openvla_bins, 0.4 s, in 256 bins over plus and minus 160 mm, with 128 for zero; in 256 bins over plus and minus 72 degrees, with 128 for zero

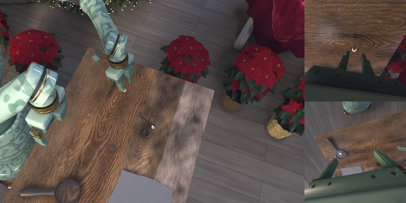R -271 58 808, -13 46 88, 31 -82 47, 110. L -104 -66 1111, 8 56 82, 50 -74 45, 34. Camera 1924, 13 -46 -88

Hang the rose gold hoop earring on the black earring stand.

128 128 128 128 128 128 255 127 133 133 128 128 128 79
